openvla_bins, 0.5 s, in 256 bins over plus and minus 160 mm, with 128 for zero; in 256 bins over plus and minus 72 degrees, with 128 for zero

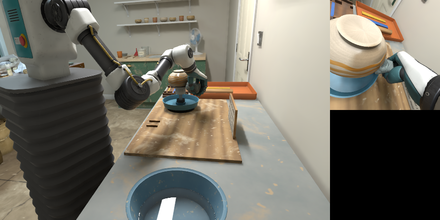R 146 -84 1029, -1 93 37, 76 -24 60, 0, tips 15 47 121, 22 59 125, 4 55 124, -13 51 122, -28 54 109. Base. Camera 412, -5 -93 -36

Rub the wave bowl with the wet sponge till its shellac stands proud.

134 111 124 121 125 121 0 128 128 128 128 128 128 128 128 128 128 128 128 128 128 128 128 128 128
